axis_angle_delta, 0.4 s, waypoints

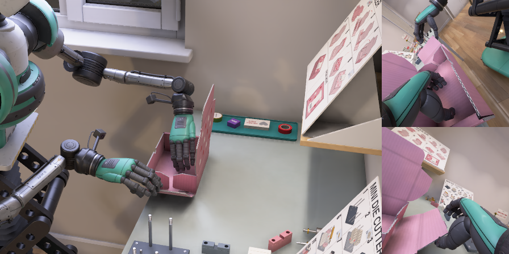R 399 -94 879, 68 -7 -73, 64 -42 64, 62, tips 14 7 125, 21 84 126, 4 84 125, -12 85 122, -28 87 109. L 479 146 818, 16 -3 -99, 16 99 -1, 61, tips 14 -12 124, 20 -88 125, 4 -87 125, -12 -87 122, -27 -88 110. Base. Camera 504 -1256 1704, 0 88 -48, 100 1 2

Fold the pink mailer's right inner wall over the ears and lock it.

right position: 1.9 4.4 3.6; rotation: 0.82 0.13 0.56 16.0; gripper: 6.0; thumb: 0.1 0.3 -0.1; middle: 0.0 0.0 0.0; ring: 0.0 0.0 0.0; little: 0.0 0.0 0.0
left position: -0.1 0.2 -0.7; rotation: 0.84 -0.51 0.18 0.3; gripper: 6.3; thumb: 0.1 0.3 0.0; index: 0.1 0.1 0.1; middle: 0.0 0.0 0.0; ring: 0.0 0.0 0.0; little: -0.1 -0.1 -0.1
